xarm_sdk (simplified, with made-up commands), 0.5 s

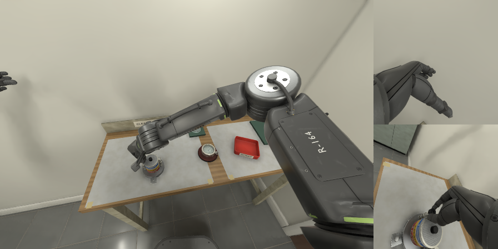R 399 170 84, 0 0 -100, 53 85 0, 5, tips 13 26 105, 13 51 106, 5 38 54, -9 36 48, -18 35 44. L 499 502 366, 79 -58 -22, -58 -81 3, 81, tips 13 10 103, 18 -89 104, 3 -90 105, -11 -90 102, -24 -88 86. Base. Camera 134 0 519, 72 -3 -69, -3 -100 0
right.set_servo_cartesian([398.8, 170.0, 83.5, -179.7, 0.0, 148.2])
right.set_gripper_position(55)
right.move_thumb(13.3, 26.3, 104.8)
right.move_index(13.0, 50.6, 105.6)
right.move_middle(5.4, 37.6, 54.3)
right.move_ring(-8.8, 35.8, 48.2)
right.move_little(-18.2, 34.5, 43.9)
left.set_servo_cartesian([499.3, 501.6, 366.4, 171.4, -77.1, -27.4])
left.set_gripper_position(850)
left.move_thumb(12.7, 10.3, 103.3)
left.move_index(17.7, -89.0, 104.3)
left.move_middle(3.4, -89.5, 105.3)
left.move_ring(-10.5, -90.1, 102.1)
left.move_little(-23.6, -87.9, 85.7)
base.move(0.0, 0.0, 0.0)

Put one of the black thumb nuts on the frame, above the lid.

right.set_servo_cartesian([399.0, 170.2, 84.0, -179.7, 0.0, 148.2])
right.set_gripper_position(152)
right.move_thumb(13.3, 20.1, 105.0)
right.move_index(12.1, 56.1, 105.7)
right.move_middle(5.4, 37.7, 55.4)
right.move_ring(-8.8, 35.8, 49.2)
right.move_little(-18.2, 34.5, 44.9)
left.set_servo_cartesian([499.9, 501.9, 366.0, 171.1, -77.0, -27.1])
base.move(0.1, 0.0, 0.0)
